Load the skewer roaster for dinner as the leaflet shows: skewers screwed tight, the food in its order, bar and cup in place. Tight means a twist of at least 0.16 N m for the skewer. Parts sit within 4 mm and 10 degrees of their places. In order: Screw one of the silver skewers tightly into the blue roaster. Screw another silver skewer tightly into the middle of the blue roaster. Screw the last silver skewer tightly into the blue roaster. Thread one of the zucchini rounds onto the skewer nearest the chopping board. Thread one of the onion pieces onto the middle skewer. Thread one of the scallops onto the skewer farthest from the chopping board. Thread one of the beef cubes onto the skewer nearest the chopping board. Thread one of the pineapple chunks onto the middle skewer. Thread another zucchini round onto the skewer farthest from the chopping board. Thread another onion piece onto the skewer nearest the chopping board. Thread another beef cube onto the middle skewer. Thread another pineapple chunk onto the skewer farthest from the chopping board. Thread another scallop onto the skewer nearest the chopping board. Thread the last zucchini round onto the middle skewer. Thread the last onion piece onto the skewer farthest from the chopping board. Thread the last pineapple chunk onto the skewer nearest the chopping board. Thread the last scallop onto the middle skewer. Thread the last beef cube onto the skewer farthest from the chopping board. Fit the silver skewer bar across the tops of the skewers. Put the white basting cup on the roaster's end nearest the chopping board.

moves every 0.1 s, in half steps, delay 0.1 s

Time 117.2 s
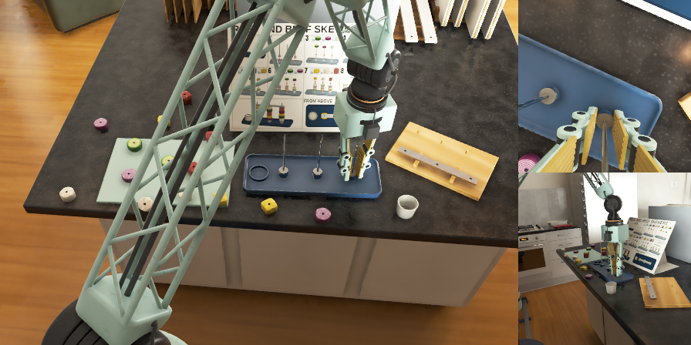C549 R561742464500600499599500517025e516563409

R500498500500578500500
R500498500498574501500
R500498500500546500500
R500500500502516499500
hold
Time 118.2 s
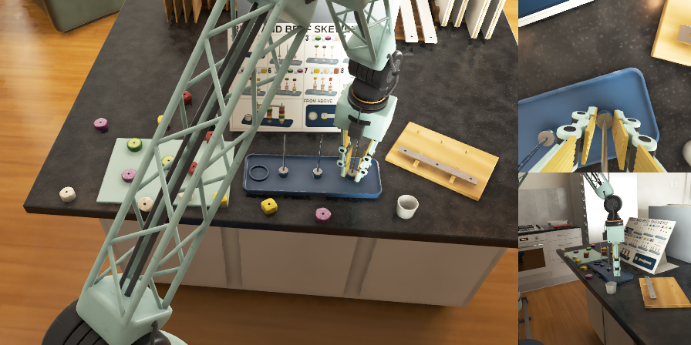C549 R561742464500600500589500454031e516563409

R500502500500484500500
R500500500500454500500
R500500500500430500500
R500500500500424500500
R500500500500424500500
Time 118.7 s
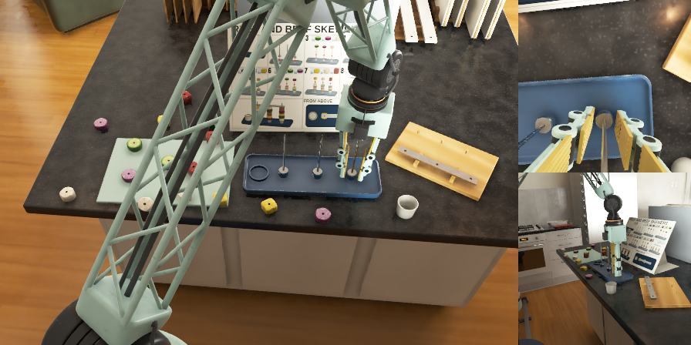C549 R561742464500600500597500475034e516563409

R500500500500424500500
R500500500500424500500
R500500500500424500500
R500500500500424500500
R500500500500426500500
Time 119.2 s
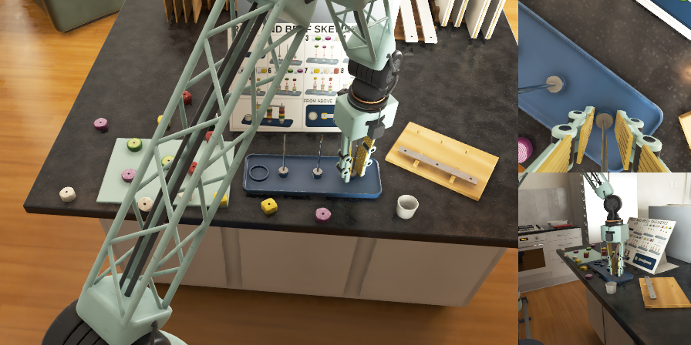C549 R561742464500600500586500551034e516563408

R500500500500426500500
R500500500500424500500
R500500500500424500500
R500500500500426500500
R500500500500424500500
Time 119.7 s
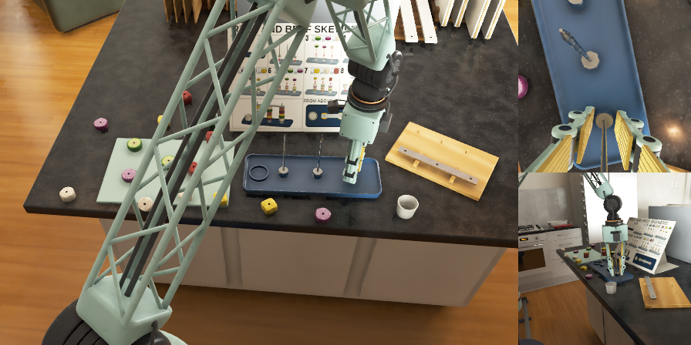C549 R561742464500600500540500592034e516563408

R500500500500424500500
R500500500499424498500
R500500500499426498500
R498500501500424500500
R500500500500424500500
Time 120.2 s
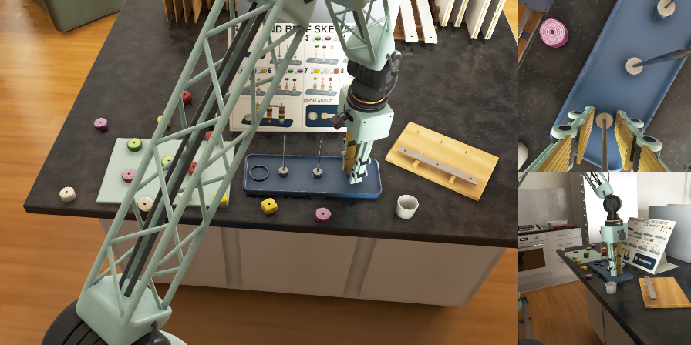C549 R561742464501600500464500593035e516563408

R500500500500442500500
R500500500500472500500
hold
hold
hold
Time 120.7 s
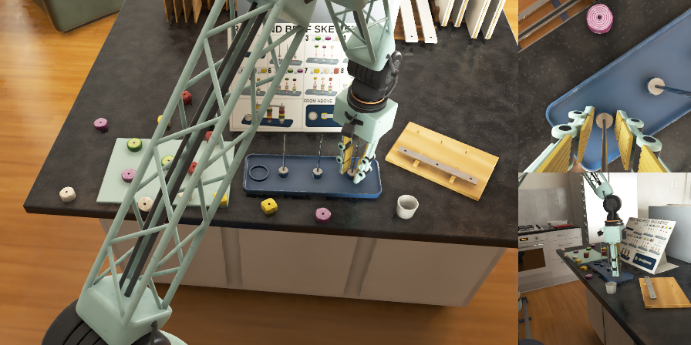C549 R561742464501600501429500571035e516563408

R500500500498502501466
hold
R500502500500500500500
hold
hold
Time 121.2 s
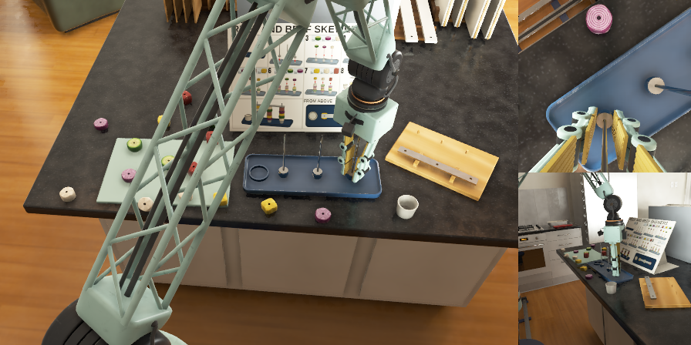C549 R561742464500600500430500571025e516563408

hold
R500500500500516500500
R500500500500546500500
R500500500500570500500
R500500500500576500500
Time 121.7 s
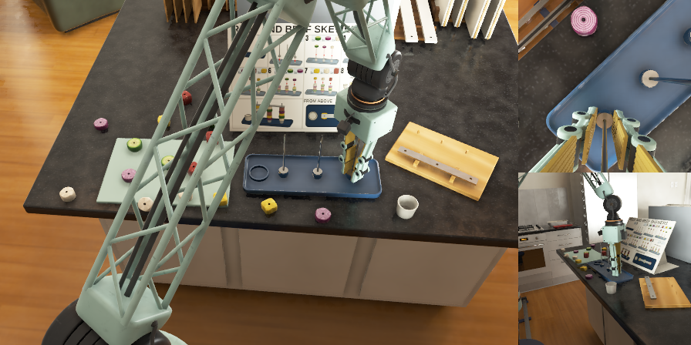C549 R561742464501600500447500585025e516563408

R500500500500576500500
R500500500500576500500
R500500500500576500500
R500500500500574500500
R500500500500574500500
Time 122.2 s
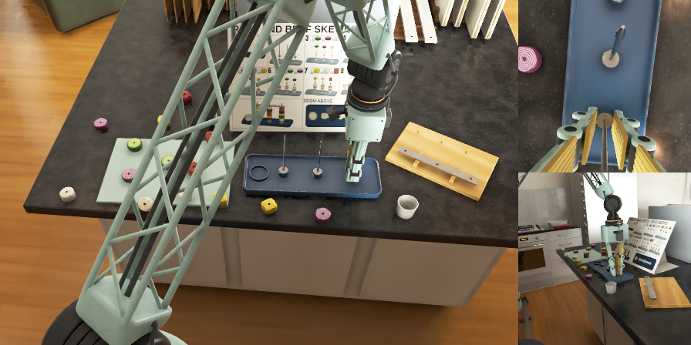C549 R561742464501600500516500599025e516563409

R500500500500576500500
R500500500502576499500
R500500500502578499500
R500500500500578500500
R501500502499578503500
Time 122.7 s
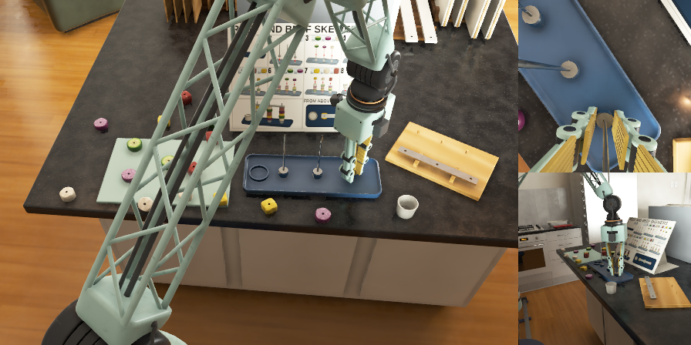C549 R561742463501600500576499565026e516563408

R501500502500576500500
R500500500501576497500
R500500500501576497500
R500500500500576500500
R500500500501578502500
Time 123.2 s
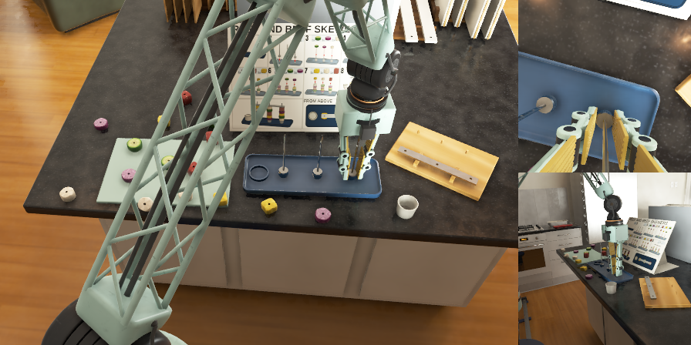C549 R561742464501600500600499508026e516563409

R500500500502578499500
R500500500502560499500
R500500500500528500500
hold
R500500500500502500500
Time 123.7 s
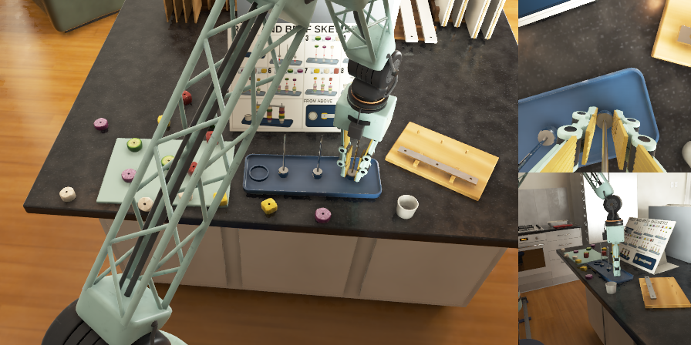C549 R561742464500600500589500455025e516563409

hold
hold
R500500500498500501534
hold
hold
